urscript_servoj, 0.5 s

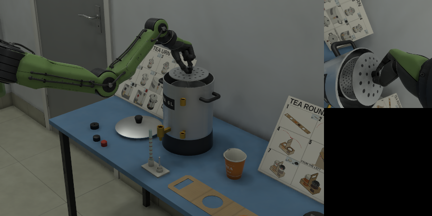R joints 60 18 65 -82 -28, 720 -387 327, 6 -47 -88, 99 12 0, 9, tips 15 29 124, 15 62 125, 7 45 63, -10 43 56. Torso joints 698. Base. Camera -728 -1382 1026, 71 55 -44, 61 -79 -1
servoj([1.0424, 0.3190, 1.1399, -1.4251, -0.4955])
rq_move(230)
set_thumb([0.015, 0.029, 0.124])
set_index([0.015, 0.062, 0.125])
set_middle([0.007, 0.045, 0.063])
set_ring([-0.010, 0.043, 0.056])
set_torso([0.698])
set_base([0.000, 0.000, 0.0000])

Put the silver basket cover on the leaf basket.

servoj([0.9908, 0.3187, 1.1433, -1.3754, -0.4657])
rq_move(255)
set_thumb([0.016, 0.042, 0.120])
set_index([0.017, 0.048, 0.121])
set_base([0.000, 0.000, -0.0005])
